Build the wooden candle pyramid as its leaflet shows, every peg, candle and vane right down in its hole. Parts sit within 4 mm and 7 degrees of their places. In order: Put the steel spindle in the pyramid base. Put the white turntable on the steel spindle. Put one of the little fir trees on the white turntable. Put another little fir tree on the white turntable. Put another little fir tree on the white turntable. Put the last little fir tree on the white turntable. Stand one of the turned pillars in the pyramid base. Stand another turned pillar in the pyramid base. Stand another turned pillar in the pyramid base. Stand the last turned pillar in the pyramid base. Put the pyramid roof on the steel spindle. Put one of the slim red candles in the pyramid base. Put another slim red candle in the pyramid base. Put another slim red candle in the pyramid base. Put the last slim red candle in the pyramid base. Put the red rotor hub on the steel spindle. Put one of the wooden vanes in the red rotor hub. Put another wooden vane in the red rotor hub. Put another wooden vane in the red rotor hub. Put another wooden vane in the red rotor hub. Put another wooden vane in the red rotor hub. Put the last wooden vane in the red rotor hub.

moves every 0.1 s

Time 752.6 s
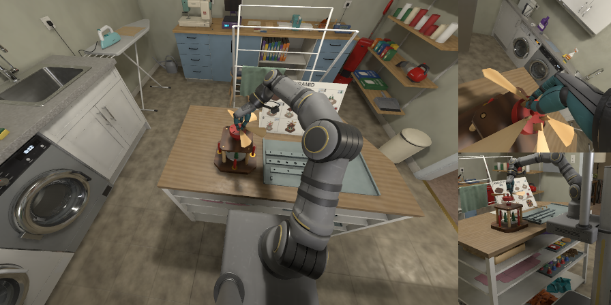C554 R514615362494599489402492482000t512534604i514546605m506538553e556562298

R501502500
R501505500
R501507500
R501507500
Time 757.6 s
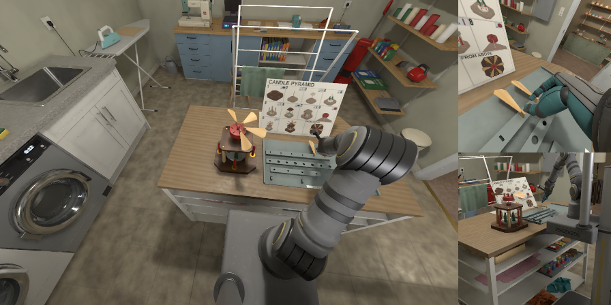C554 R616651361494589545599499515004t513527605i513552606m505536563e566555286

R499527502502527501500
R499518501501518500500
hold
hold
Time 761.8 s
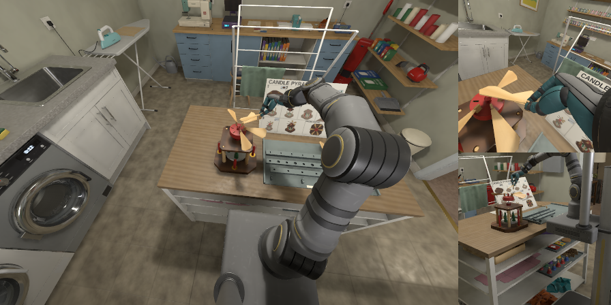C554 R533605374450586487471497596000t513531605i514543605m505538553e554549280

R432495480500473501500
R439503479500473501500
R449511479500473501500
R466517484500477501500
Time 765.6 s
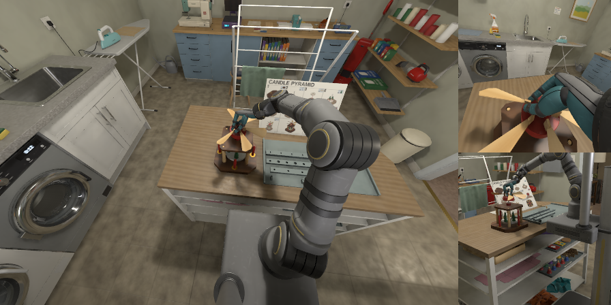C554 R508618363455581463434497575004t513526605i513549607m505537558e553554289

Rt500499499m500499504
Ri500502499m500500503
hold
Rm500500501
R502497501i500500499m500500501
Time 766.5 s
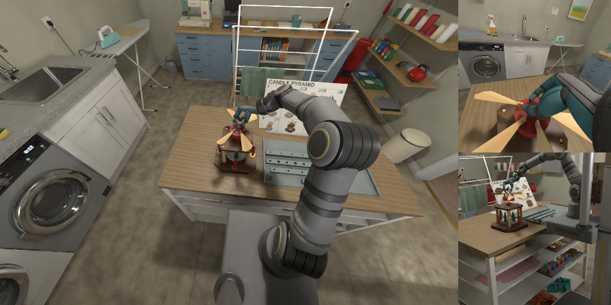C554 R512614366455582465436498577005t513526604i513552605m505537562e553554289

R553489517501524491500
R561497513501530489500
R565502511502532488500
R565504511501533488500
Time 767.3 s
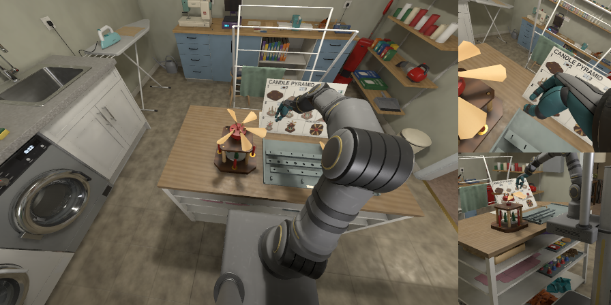C554 R558615377466594499511505599005t513526604i513552605m505537562e553548279

R561517501497534488500
R560520498496533488500
R559525495495533489500
R558528493493534490500
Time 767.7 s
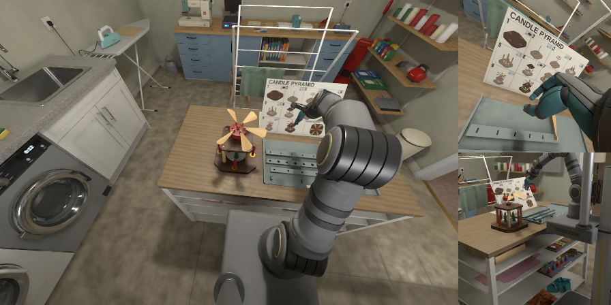C554 R582622376481598506553505585005t513526604i513552605m505537562e551549281

R557532489492534491500
R557535486491533491500
R556538484490533491500
R555539483489533492500
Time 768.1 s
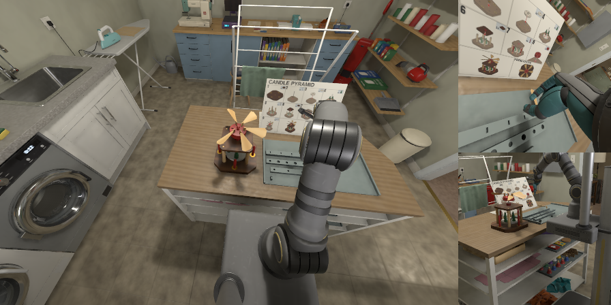C554 R604635371493600500584506554005t513526604i513552605m505537562e548556293

R554540482489533492500
R553540481489533493500
R550540483489533493500
R542538486490530495500
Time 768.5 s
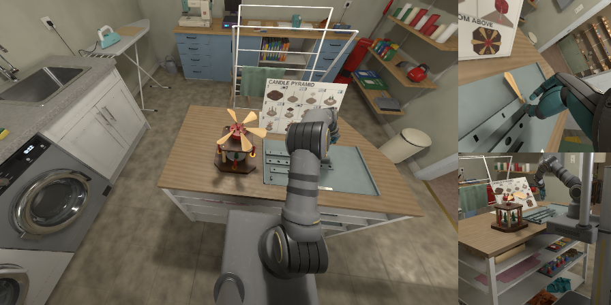C554 R624649364499599487599503512005t513526604i513552605m505537562e551573309

R527532491492523497500
R513523494495515499500
R504511497497507499500
R500504499
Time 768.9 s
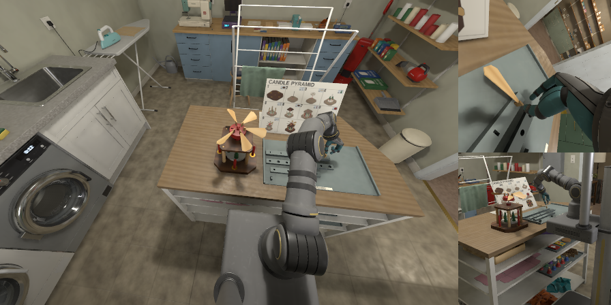C554 R631659361497598480599501489005t513526604i513552605m505537562e557587314

hold
R500500500500500500500
hold
hold
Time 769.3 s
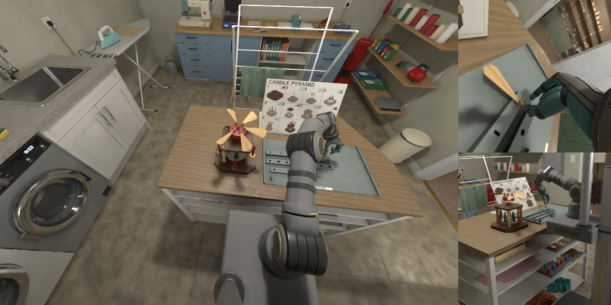C554 R631659361498598479599500489005t513526604i513552605m505537562e557588314

R500505500
R500511501501500500500
R500515501
R500515500
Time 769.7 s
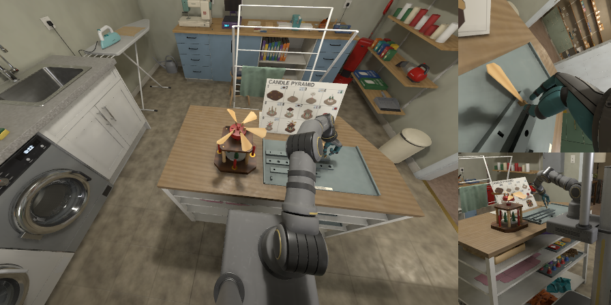C554 R631661361498598480599500488005t513526604i513552605m505537562e557589315

R500511500
hold
hold
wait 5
Rt499503500i500497500
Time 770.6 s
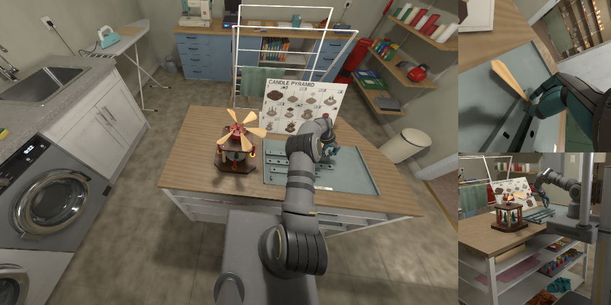C554 R631665361498598480599500489005t513526604i513552605m505537562e558591315

Rt499504500
Rt500504500i501497500
Rt500504500i500496500
R500500499t500504500
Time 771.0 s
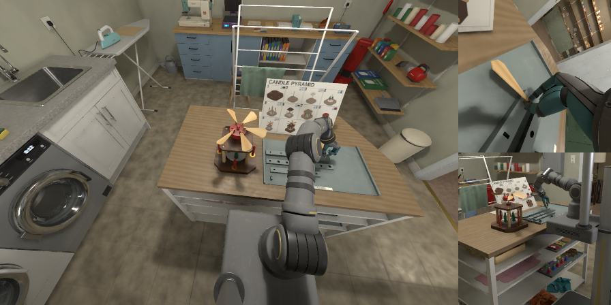C554 R631665361498598480599500489000t513531604i513548605m505537562e558591315

Ri500496500
Rt500504500i500496500
Rt500502499i500498499
Rt501506498i501494498m500500498
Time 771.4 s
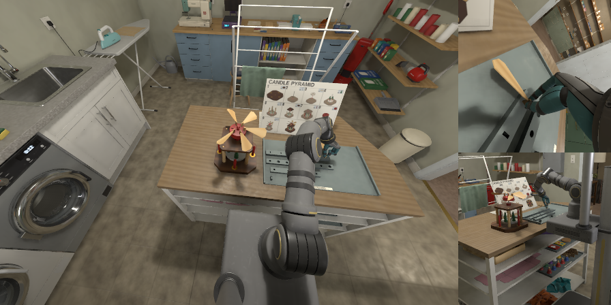C554 R631665361498598480599500489000t513532604i514546605m505537562e557590315

Rt501507497i501493497m500500497
R500496500t501508497i501492497
R500488500m500500497
R495478501500498500500
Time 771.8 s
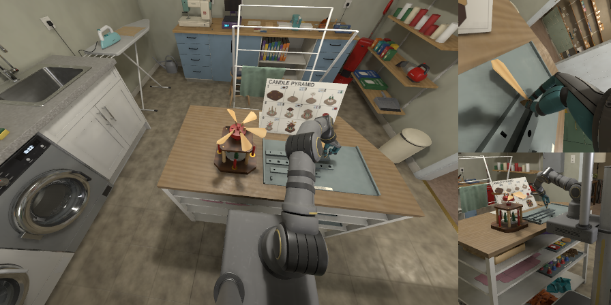C554 R631662361498598480599500489000t513533604i514545605m505537558e557590315

R482466504500494500500m500500497
R468456508500489500500
R455452511500484500500
R449453512500482500500m500500498
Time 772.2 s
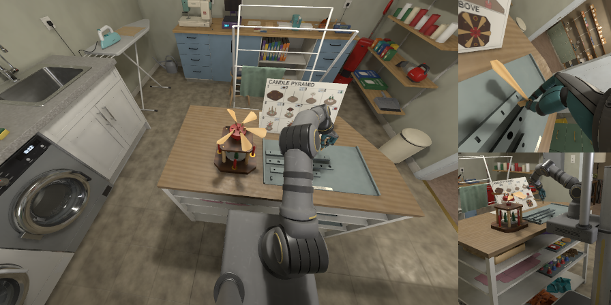C554 R618646364501598481600500505000t513533604i514545605m505537556e548577311

R446454512500481500500
R446454511500481500500
R445455511500480500500m500500498
R443458510500480500500
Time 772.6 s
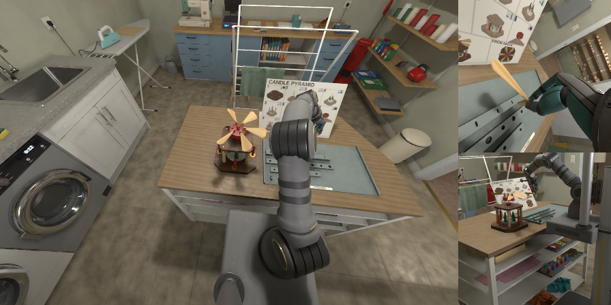C554 R600631368506598482596499527000t513533604i514545605m505537554e537563300

R440461509500480500500
R438464507500480501500
R437467504500479501500
R435470502500479501500
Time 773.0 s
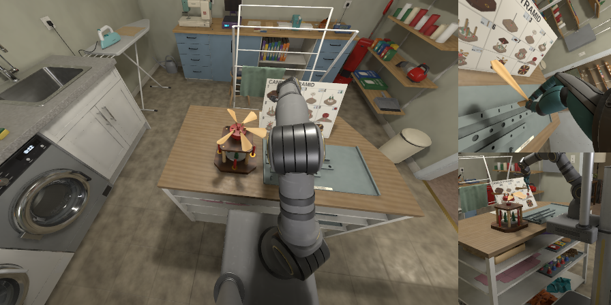C554 R574616371511598485584499555000t513533604i514545605m506537553e532554288

R433474500501479500500
R432477499501479500500
R432481497500479501500
R431483496500479501500
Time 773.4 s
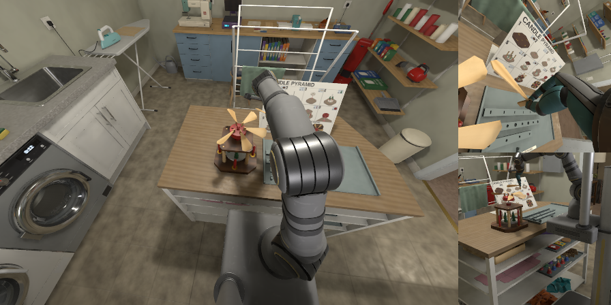C554 R547607370514598490565498576000t513533604i514545605m506537553e530549277

R431485495500479501500
R431486494500478501500
R431486494500478501500e492499490
R434493495501480500500
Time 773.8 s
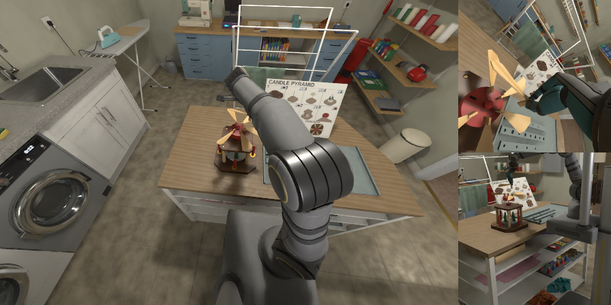C554 R521602368516599495541498591000t513533604i514545605m506537553e529547272

R443508498501483500500
R458522500500488501500
R476525501500493501500
R489521501500496501500
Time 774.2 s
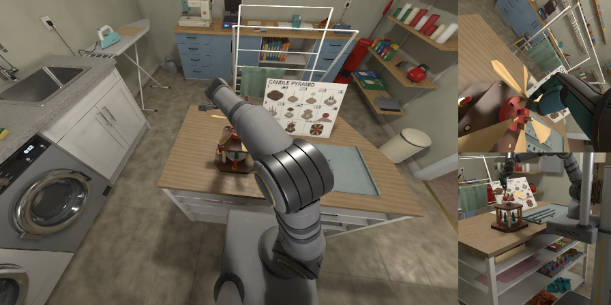C554 R506609368517599498527498596000t513533604i514545605m506537553e525549272

R497511501
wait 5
R502500501
hold
hold
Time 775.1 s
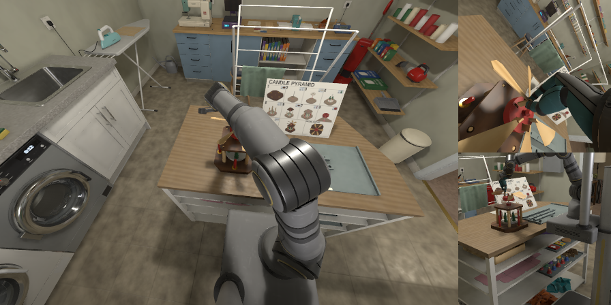C554 R505611369516599498526498596000t513533604i514545605m506537553e524549273

hold
R502501499502500500500
R502502497505501501500
R502503496506501501500
R502503496506501502500
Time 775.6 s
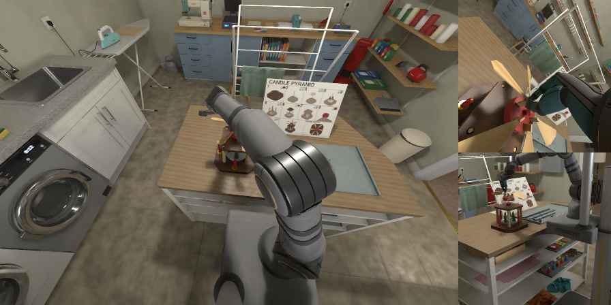C554 R506612368515599503527493596000t513533604i514545605m506537553e525548271

R502505499
R502506501
R501506502
R501506501
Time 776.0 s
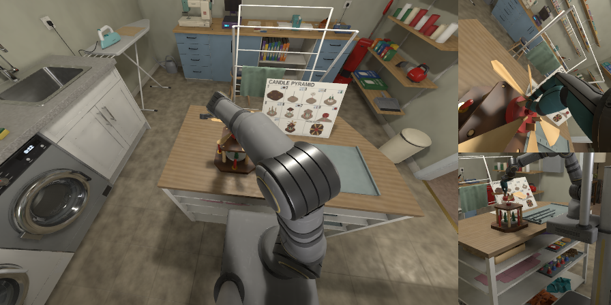C554 R506614368514599506528491596000t513533604i514545605m506537553e525548270

hold
hold
hold
R501503500
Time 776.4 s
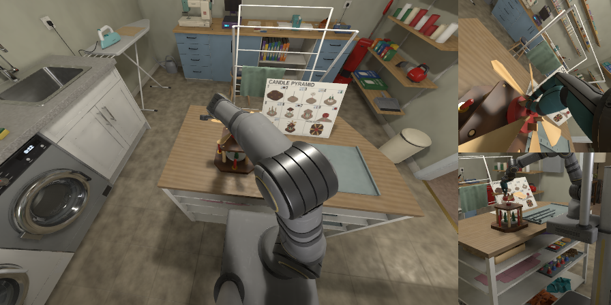C554 R506615368514599505528491596000t513533604i514545605m506537553e525548270

R500506500
R500507500
R500506501
R501504501
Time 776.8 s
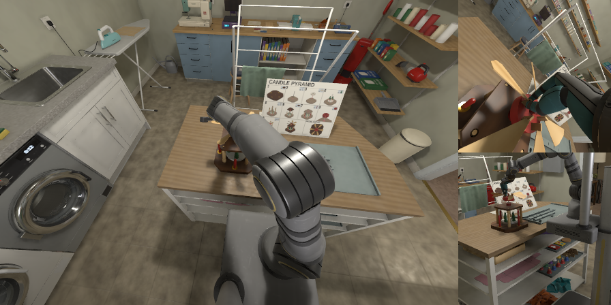C554 R506617368514599505527491596000t513533604i514545605m506537553e524549271

hold
Rt501506498m500501499
hold
hold
R501500499500496500500
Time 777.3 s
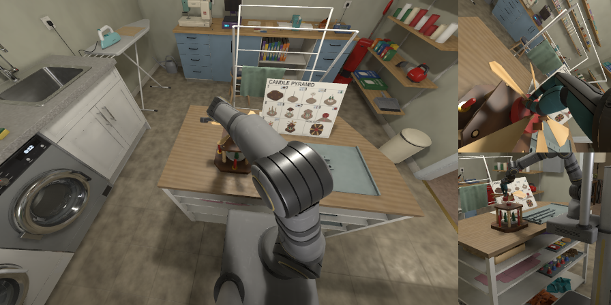C554 R506618368514599506528491596000t513533604i514545605m506538552e524549271

R501499498500492500500
R501499497500489500500
R502500498500489500500
R502500499
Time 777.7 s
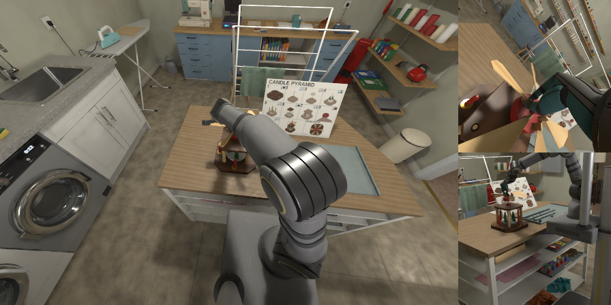C554 R505618367514599507518491598000t513533604i514545605m506538552e527547269

R501500500500497500500
hold
R501500500
hold
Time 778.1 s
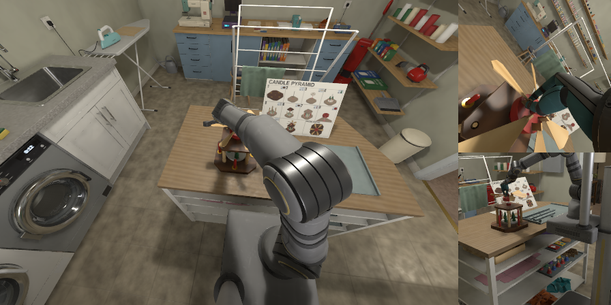C554 R506618367514599508513490599000t513533604i514545605m506538552e528547269

Rt501505499i501494498
Rt500502499i500498499
Rt500499500i500501500
Rt500499500i500501500
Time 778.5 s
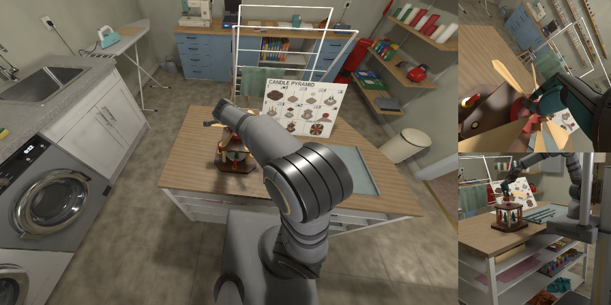C554 R506618367514599508513490599000t513532604i514546605m506538552e528547269

Rt500498500i500502500
Rt500498500i500502500
Rt500497500i499503500
Ri499503500m500500502
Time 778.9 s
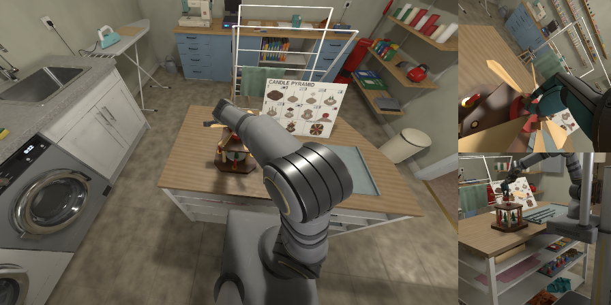C554 R506618367514599508513490599001t513530604i513548605m506538552e528547269

Rt500498500i499503500m500498504
Rt500498500i500502500m500500504
R501498500m500500504
R501493500m500500503
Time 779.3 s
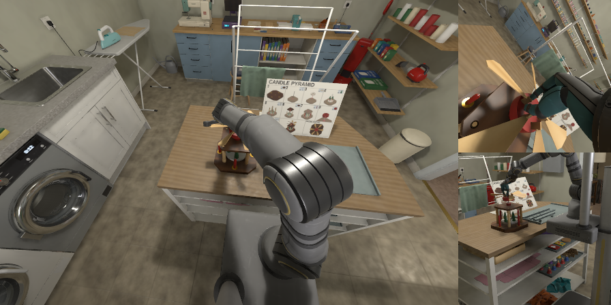C554 R506617367514599508513490599004t512527604i513551605m506537557e528547269

R501486500
R501472501m500500502
R501460501
R501452500m500500502
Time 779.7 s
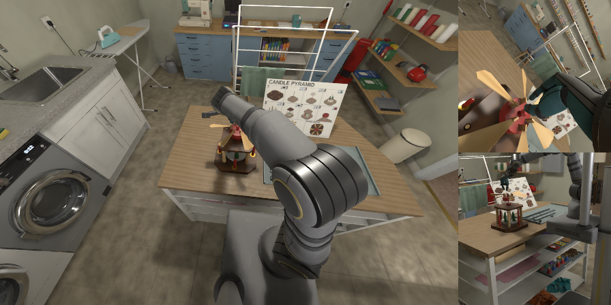C554 R506608367514599508513490599004t513527604i513551605m506537559e530546267

R501453500
R501463500m500500502
R501475501
R501488501
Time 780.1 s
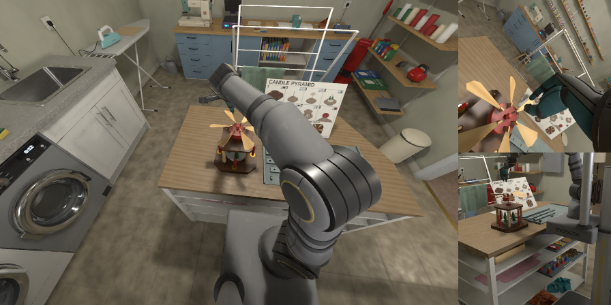C554 R506594367514599508513490599004t513527604i513551605m506537561e533545266

R501495501
hold
hold
hold
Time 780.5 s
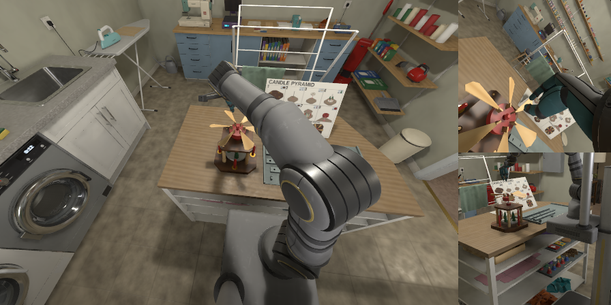C554 R506593367514599508513490599004t513527604i513551605m506537562e533545266

hold
hold
hold
hold
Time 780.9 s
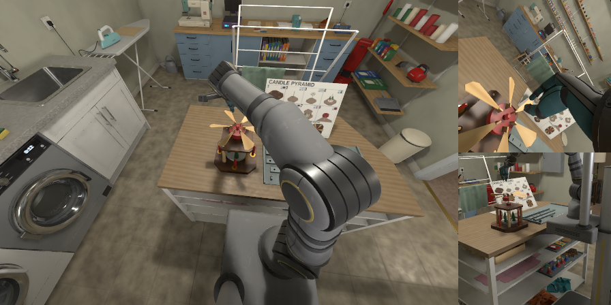C554 R506593367514599508513490599004t513527604i513551605m506537562e533545266

done
